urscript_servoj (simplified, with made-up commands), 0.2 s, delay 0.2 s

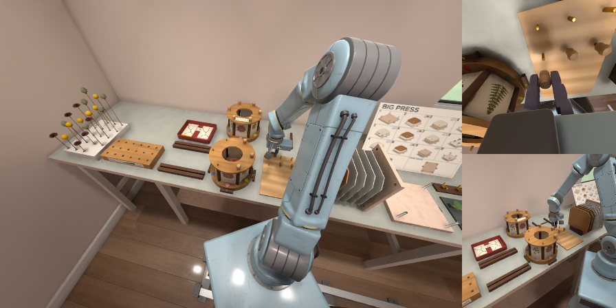R joints 41 25 21 124 -26 38 11, 430 -166 896, 1 -1 -100, -50 -87 0, 17. Torso joints 473. Base. Head -18 49. Camera 14 161 1457, 63 -20 -75, -31 -95 0
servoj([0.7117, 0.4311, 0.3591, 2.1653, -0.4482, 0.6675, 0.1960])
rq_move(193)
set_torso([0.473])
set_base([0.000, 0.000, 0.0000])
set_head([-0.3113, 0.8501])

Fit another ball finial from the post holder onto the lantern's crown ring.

servoj([0.7018, 0.2875, 0.4225, 2.0549, -0.4148, 0.9578, 0.0781])
rq_move(255)
set_base([0.000, 0.000, -0.0002])
